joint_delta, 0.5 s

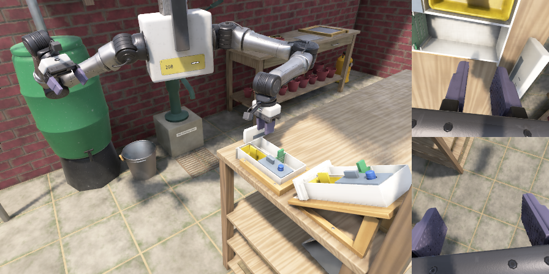R joints -34 60 76 134 -70 94 -17, 273 -447 307, 49 42 -76, 68 -73 4, 94. L joints 81 40 -87 102 -99 91 -16, 523 190 113, 0 4 -100, -97 -22 -1, 30. Torso joints 290. Base. Camera 1256 -259 624, -81 24 -54, 32 95 -6

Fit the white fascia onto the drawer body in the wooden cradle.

R500502501499501501501500 L570506370627506632616500 T499
